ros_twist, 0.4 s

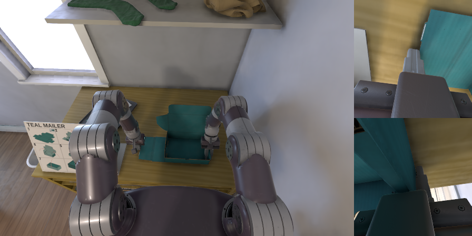R 391 -156 26, -46 0 -89, 0 -100 0, 13. L 436 246 21, 0 1 -100, 0 -100 -1, 0. Base. Head 2 54. Camera 13 6 898, 59 2 -81, 4 -100 0

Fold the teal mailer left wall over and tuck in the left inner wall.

right_twist: {linear: {x: 0.000, y: 0.000, z: 0.000}, angular: {x: 0.00, y: 0.00, z: 0.00}}
right_gripper: {position: 0.007}
left_twist: {linear: {x: -0.002, y: -0.058, z: 0.091}, angular: {x: -0.03, y: 0.00, z: 0.00}}
left_gripper: {position: 0.000}
cmd_vel: {linear: {x: 0.000, y: 0.000}, angular: {z: 0.000}}
head: {pan: 0.00, tilt: 0.00}
